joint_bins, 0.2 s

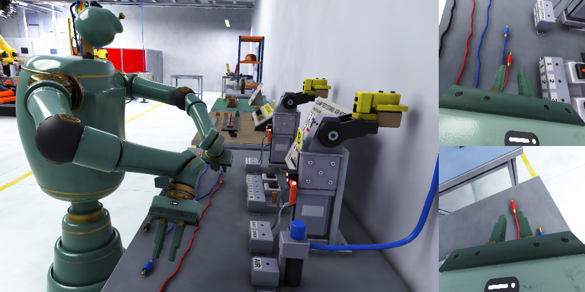R joints 82 60 -100 100 104 -136 15, 422 -480 89, -13 -69 -71, -98 19 0, 25. L joints 90 -8 -115 59 124 -134 18, 515 84 89, 12 70 -70, 98 -18 -1, 25. Torso joints 360. Base. Camera 559 -1049 494, -4 96 -27, 100 5 3

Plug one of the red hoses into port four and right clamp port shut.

131 131 129 133 130 125 132 58 137 128 121 135 134 134 130 58 113 128 128 128
